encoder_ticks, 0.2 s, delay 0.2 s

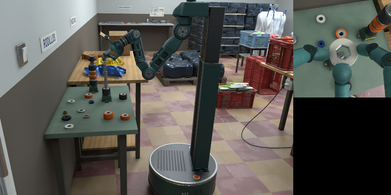R joints -6 31 136 23 -105 132, 554 62 282, 62 -13 -77, -45 -87 -21, 41, tips 0 -30 143, 30 17 155, 19 -11 99. Torso joints 599. Base. Camera 214 1639 636, 5 -93 -36, -100 -6 2
1979,2398,3593,2306,856,3546,41,0,-30,143,30,17,155,19,-11,99,599,0,0,2048

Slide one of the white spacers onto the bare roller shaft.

1992,2317,3577,2326,946,3501,26,0,-26,141,21,15,153,19,-10,99,599,0,0,2048
